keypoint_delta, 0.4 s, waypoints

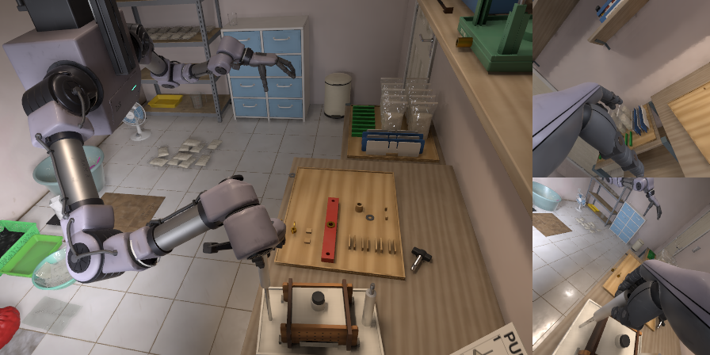R -60 599 500, 1 100 3, 9 -3 100, 14, tips 15 33 124, 22 63 125, 5 61 124, -12 43 56, -28 40 51. L 6 525 1283, 43 90 -1, -90 43 4, 96, tips 15 12 123, 26 -105 124, 5 -106 125, -16 -106 122, -40 -102 103. Base. Camera 872, -5 61 79, 100 8 0

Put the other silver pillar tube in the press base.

R499544500502500515500501487t504535483i498480492m500484492r500500500l501498501 L501500500498499500498501500t500500500 B500500500
